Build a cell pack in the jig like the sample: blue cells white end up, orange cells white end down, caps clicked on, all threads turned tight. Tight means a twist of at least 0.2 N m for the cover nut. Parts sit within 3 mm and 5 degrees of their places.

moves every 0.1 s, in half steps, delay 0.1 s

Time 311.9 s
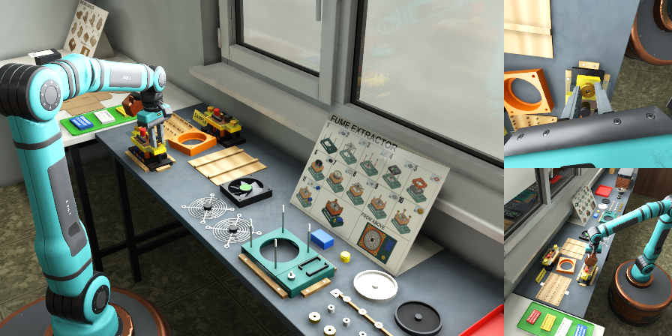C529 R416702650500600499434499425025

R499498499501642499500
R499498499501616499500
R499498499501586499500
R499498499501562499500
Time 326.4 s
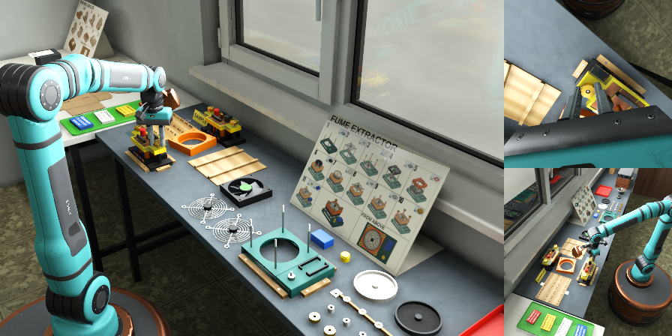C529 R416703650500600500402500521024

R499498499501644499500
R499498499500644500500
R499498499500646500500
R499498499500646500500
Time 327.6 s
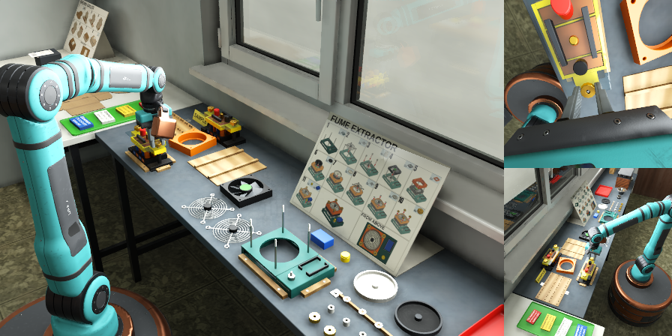C529 R416703650500600500588500548026

hold
hold
hold
R500498497501518499500
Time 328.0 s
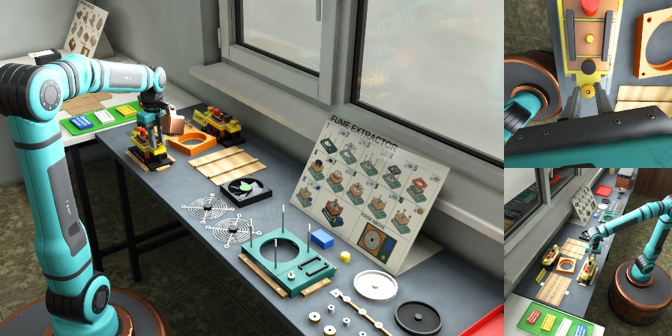C529 R416703650500600500565500576025

R500498497501546499500
R500498497500566500500
R500498497500574500500
R499498499500576500500
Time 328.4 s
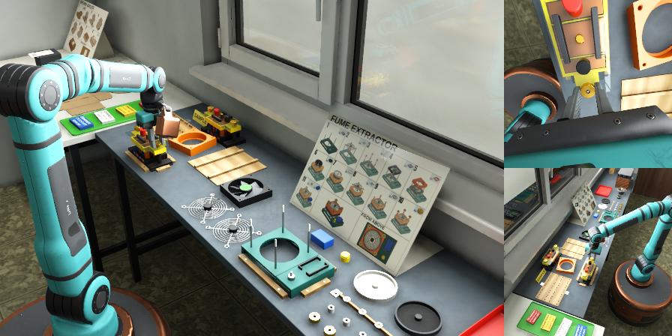C529 R416703650500600500583500555025

R499498499500578500500
R499496499500576500500
R500496497500572500500
R500496497501552501500
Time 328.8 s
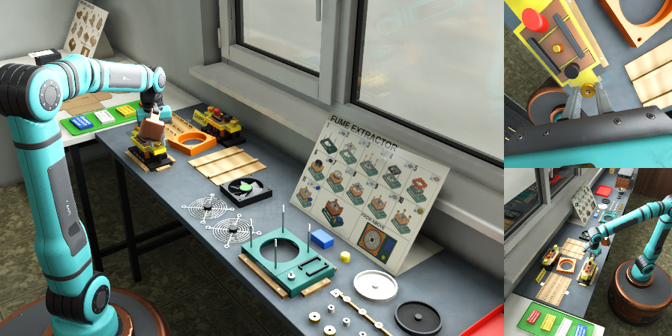C529 R416703650500600500598500520025

hold
hold
R499498499500506500500
hold
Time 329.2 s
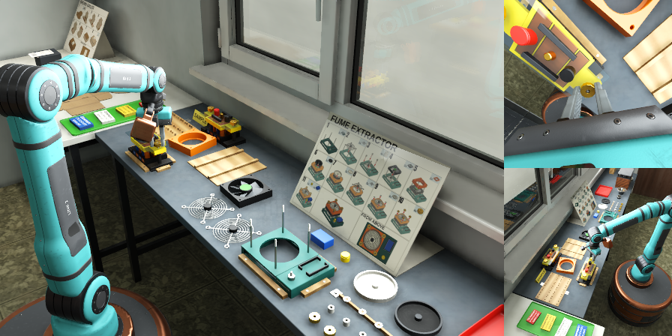C529 R416703650500600500600500504025

hold
hold
R499498499500502500525
hold
hold
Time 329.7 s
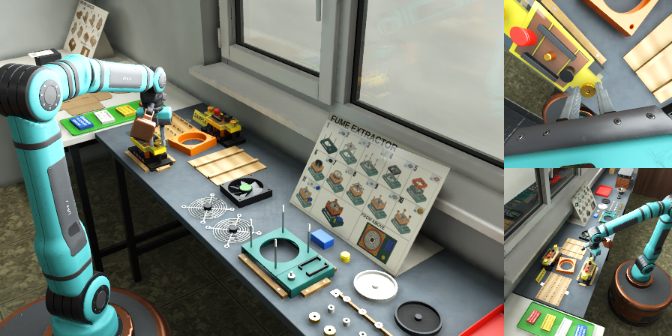C529 R416703650500600500600500503039

R500496497
R498492496
R498482493501498499500
R492466479
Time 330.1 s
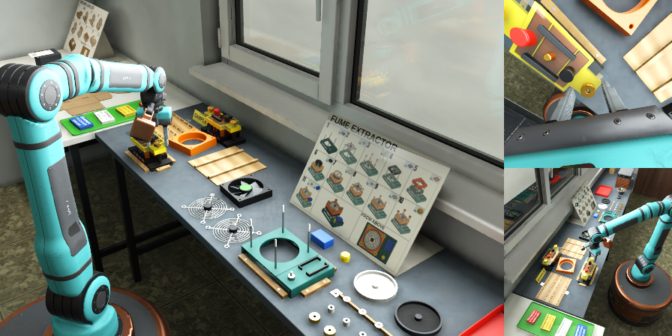C529 R416702650500600500600500502050

R487444458
R476424429
R466408404
R461406391
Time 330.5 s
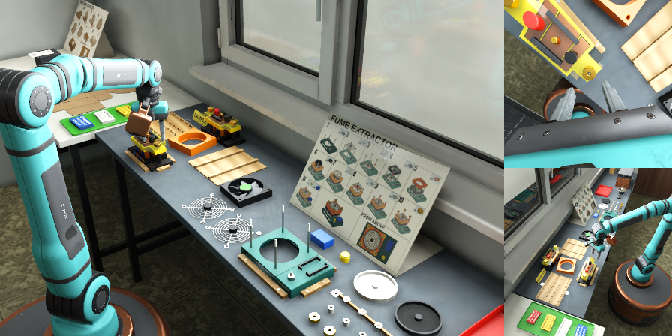C529 R414694643500600501600500503050

R461414394
R468434414
R476458440
R486478465
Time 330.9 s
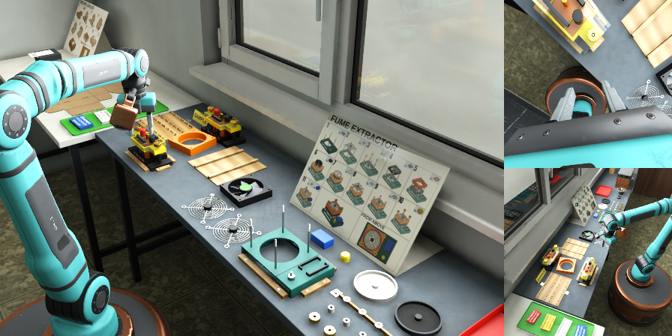C529 R408681627500600501600500503050

hold
hold
hold
hold
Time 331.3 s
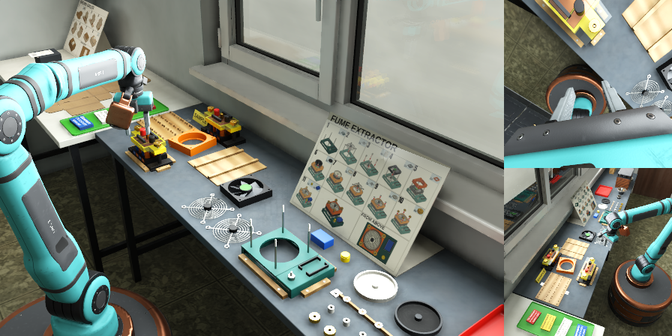C529 R407679624500600501600500503050

hold
hold
hold
hold
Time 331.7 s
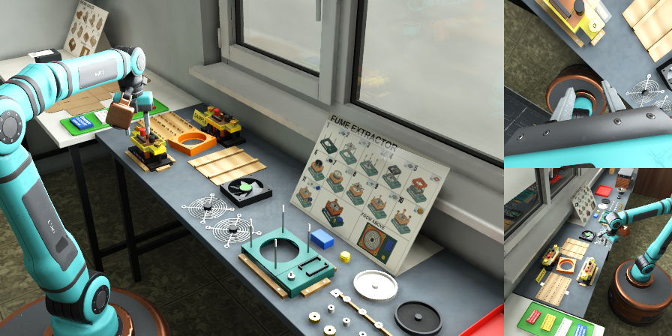C529 R407679624500600500600500503050

hold
hold
hold
hold
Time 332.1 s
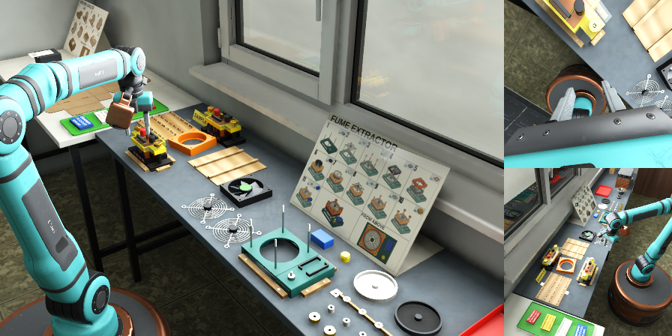C529 R407679624500600500600500503050

done
